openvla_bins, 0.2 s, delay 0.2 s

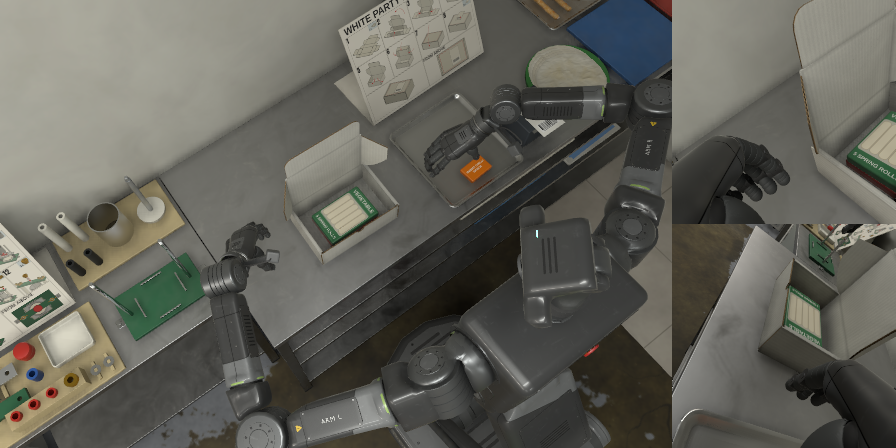R 301 -152 1503, 5 37 93, -94 33 -8, 96, tips 15 -14 122, 21 108 123, 4 108 124, -12 109 120, -28 106 101. L -158 61 1359, 37 27 89, 24 90 -37, 64, tips 15 -7 124, 21 -86 125, 4 -86 126, -12 -86 121, -28 -89 109. Base. Camera 2261, -5 -40 -91

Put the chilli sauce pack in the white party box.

150 123 138 123 118 104 255 128 128 128 128 128 128 128 128 128 128 128 128 128 128 128 128 128 128 128 128 128 170 128 128 128 128 128 128 128 128 128 128 128 128 128 128 128 128 128 128
